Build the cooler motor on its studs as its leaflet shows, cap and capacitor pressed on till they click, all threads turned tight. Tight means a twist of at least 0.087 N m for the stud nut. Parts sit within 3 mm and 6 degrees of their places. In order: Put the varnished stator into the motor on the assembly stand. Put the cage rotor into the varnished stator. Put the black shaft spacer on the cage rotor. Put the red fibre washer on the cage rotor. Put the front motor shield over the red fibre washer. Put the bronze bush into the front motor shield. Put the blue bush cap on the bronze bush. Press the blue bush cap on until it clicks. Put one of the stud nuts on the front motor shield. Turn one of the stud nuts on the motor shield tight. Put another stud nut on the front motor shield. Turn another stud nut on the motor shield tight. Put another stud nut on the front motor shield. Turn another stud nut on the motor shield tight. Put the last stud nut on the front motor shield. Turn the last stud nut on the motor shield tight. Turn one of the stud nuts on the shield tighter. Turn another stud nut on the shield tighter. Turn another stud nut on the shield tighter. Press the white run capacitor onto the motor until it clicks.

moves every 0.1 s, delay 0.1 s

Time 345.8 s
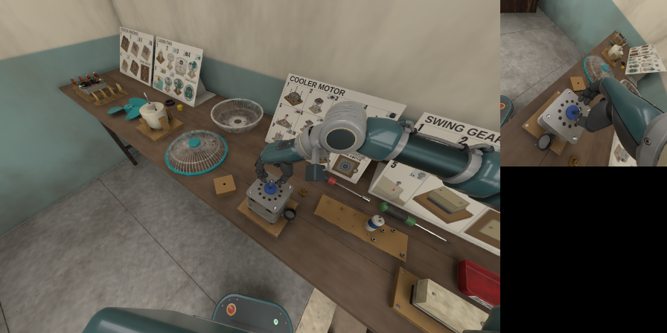C550 R517591318499600500411499545026t515527624i524568625m506569626r490540566l479539560e611551270

R499494500
R499497500
hold
hold
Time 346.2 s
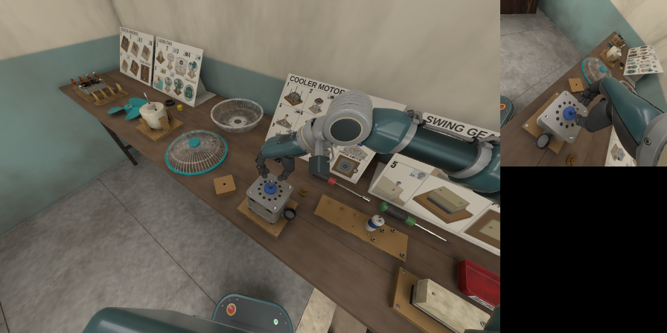C550 R517588318500600500411500545025t515527624i524567625m506567626r490540566l479539560e610549270

hold
Rt500496501i499506501m500496497
Rt500484503i497519503m499484486
Rt500471501i495530501m499479469
Rt500467498i495531497m500481460
Rt501476496i494520495m501492468
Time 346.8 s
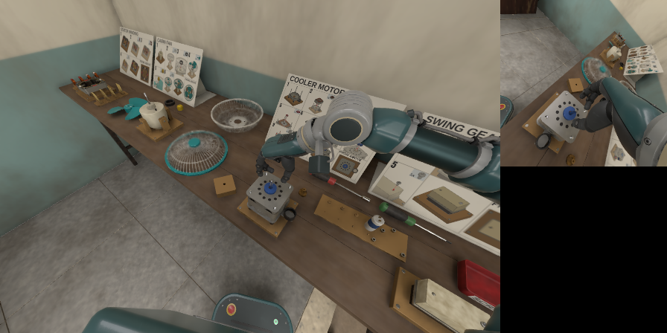C550 R517588318500600500411500545041t515512627i521586628m505551610r490540566l479539560e610549270

Rm501500482
Rm500501492
Rm500500496
hold
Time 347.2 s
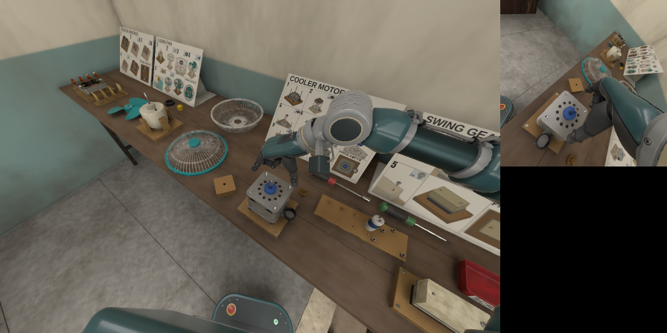C550 R517588318500600500411500545070t515488623i516602625m506544576r490540566l479539560e610549270

R499499499t500506501i500498500m500500499
R508497495504497500500t500513502i500493501
R520494490510492500500t500515500i500489500
R534496484514488499500t499514494e526504455
